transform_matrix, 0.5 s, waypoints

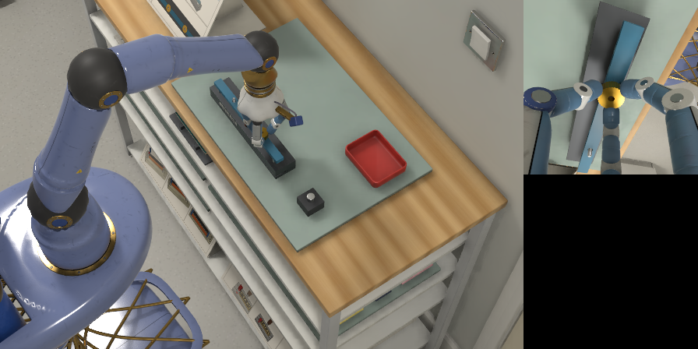R 478 -79 941, -1 -1 -100, -95 32 0, 21, tips 0 -18 145, 16 10 146, -16 10 146. Base. Camera -114 -894 2412, 31 42 -85, 79 -62 -3
matrix: -0.320 -0.947 -0.007 0.478 -0.947 0.320 -0.008 -0.079 0.010 0.004 -1.000 0.941; gripper: 0.021; thumb: 0.000 -0.018 0.145; index: 0.016 0.010 0.146; middle: -0.016 0.010 0.146
base: 0.000 0.000 0.000

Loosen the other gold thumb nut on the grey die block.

matrix: -0.145 -0.989 -0.011 0.478 -0.989 0.145 -0.013 -0.080 0.015 0.009 -1.000 0.940; gripper: 0.022; thumb: 0.000 -0.019 0.145; index: 0.017 0.010 0.146; middle: -0.017 0.011 0.146
